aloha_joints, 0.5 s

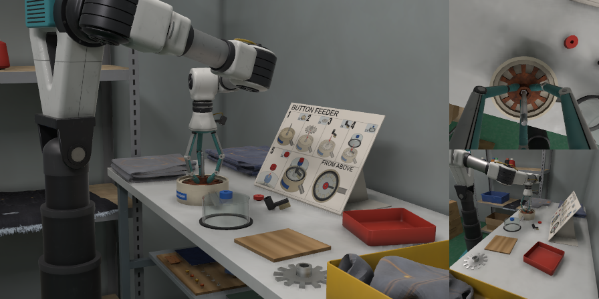R joints 73 3 -90 71 -107 83 3, 488 147 61, 0 0 -100, -40 -91 0, 23, tips 0 -17 199, 14 10 198, -18 8 199. Torso joints 433. Base. Camera -539 -1318 467, 59 79 -17, 80 -60 0
[1.269, 0.057, -1.576, 1.238, -1.859, 1.454, 0.045, 0.13, 0.000, -0.017, 0.199, 0.014, 0.010, 0.198, -0.018, 0.008, 0.199, 0.433, 0.000, 0.000, 0.000]

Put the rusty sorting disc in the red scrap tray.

[1.279, 0.059, -1.585, 1.239, -1.845, 1.450, -0.100, 0.05, 0.000, 0.006, 0.190, -0.012, -0.008, 0.185, 0.015, -0.006, 0.185, 0.434, 0.000, 0.000, 0.000]
